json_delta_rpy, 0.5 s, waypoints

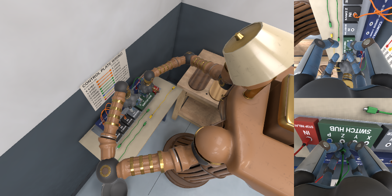R 643 -129 105, 17 -1 -98, 70 71 11, 9, tips 0 -14 178, 14 0 178, 0 15 178, -15 0 177. L 602 106 288, -1 -21 -98, 76 63 -14, 43, tips 0 31 179, 31 0 179, 0 -31 179, -31 0 179. Base. Camera 230 510 1221, 28 -46 -84, -86 -50 -1

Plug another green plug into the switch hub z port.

{"right": {"position": {"x": 6.3, "y": -2.5, "z": -9.0}, "rotation": {"roll": 0.1, "pitch": -0.5, "yaw": 0.3}, "grip": 0.00, "thumb": {"thumb_x": 0.0, "thumb_y": 21.0, "thumb_z": -14.0}, "index": {"index_x": -31.0, "index_y": 0.0, "index_z": -23.0}, "middle": {"middle_x": 0.0, "middle_y": -32.0, "middle_z": -22.0}, "ring": {"ring_x": 28.0, "ring_y": 0.0, "ring_z": -20.0}}, "left": {"position": {"x": -1.3, "y": -0.1, "z": -0.1}, "rotation": {"roll": 0.1, "pitch": 0.7, "yaw": 0.0}, "thumb": {"thumb_x": 0.0, "thumb_y": -0.5, "thumb_z": -0.3}, "index": {"index_x": 0.5, "index_y": -0.2, "index_z": -0.2}, "middle": {"middle_x": -0.1, "middle_y": 0.1, "middle_z": 0.0}, "ring": {"ring_x": 0.1, "ring_y": 0.1, "ring_z": 0.0}}}
